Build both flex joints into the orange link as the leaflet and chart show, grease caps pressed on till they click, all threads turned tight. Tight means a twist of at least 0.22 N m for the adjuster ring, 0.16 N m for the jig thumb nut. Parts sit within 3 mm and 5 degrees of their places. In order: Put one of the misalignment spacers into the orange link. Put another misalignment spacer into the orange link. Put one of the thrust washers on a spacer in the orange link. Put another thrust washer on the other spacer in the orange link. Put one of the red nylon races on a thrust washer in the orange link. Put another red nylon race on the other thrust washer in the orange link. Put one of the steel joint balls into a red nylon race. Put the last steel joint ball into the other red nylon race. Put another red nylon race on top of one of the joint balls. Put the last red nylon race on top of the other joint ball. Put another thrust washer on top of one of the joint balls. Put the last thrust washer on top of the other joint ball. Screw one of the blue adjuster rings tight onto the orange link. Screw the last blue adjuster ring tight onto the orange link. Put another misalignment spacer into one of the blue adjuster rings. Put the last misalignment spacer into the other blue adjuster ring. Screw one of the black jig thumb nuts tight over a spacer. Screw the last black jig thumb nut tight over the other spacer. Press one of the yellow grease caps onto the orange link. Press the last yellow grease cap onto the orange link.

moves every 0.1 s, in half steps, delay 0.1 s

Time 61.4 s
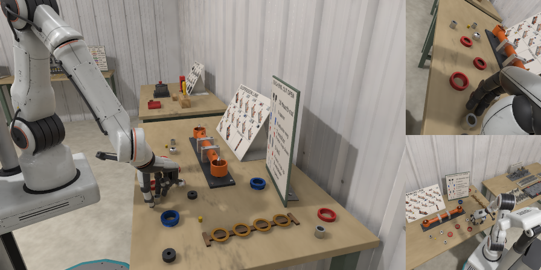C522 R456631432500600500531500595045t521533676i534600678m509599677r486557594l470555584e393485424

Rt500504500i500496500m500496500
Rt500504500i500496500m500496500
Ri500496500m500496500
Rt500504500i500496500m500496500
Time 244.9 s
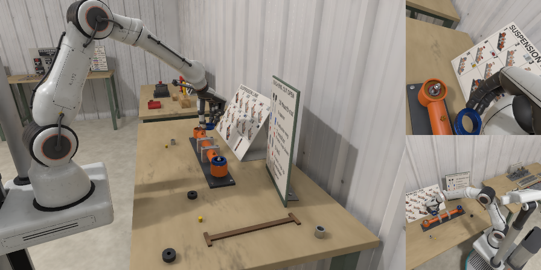C522 R503602537501600498555501584050t522530677i534601678m508601678r486560580l469559572e421492443

R463496572503444503500
R459498578503438503500
R462502573503444503500
R471504557503456503500
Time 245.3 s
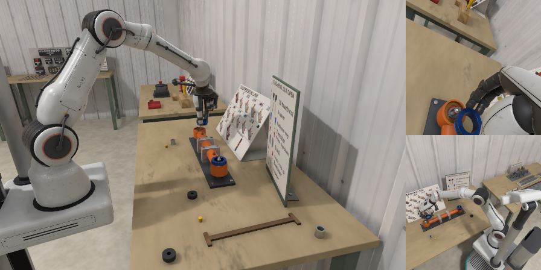C522 R495602554501600498514501599050t522530677i534601678m508601678r486560580l469559572e427498451

R482504534503474503500
R491502511503490503500
hold
hold
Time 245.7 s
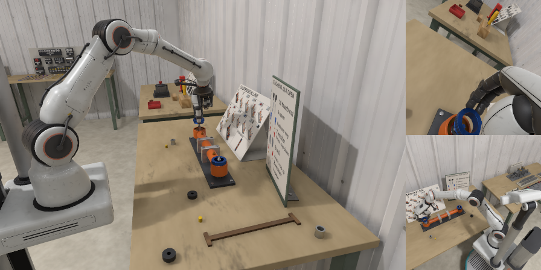C522 R492603560500600499497501600050t522530677i534601678m508601678r486560580l469559572e431504457

R501502497503500501500
R502508499
R502516499
R499522498
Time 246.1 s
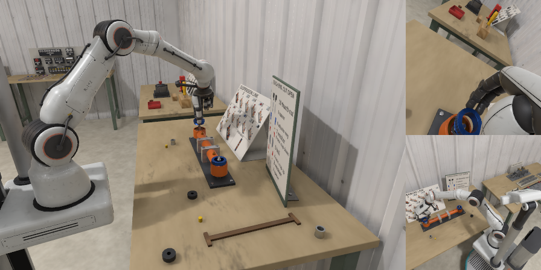C522 R492605561500600500497500600050t522530677i534601678m508601678r486560580l469559572e432505458

R499528496
R499528496
R499520498t500515497r499501499
R499512498
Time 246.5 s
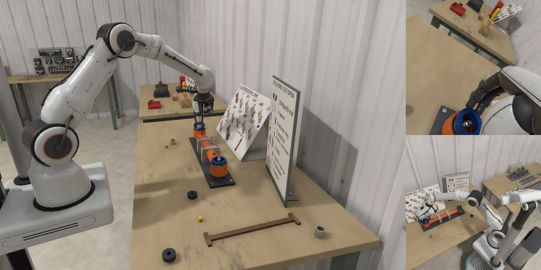C522 R492611560500600500497500600050t522530677i534601678m508601678r486560580l469559572e433506459

hold
hold
R499500496500516500500
R499500496500532500500i499494499m500494499
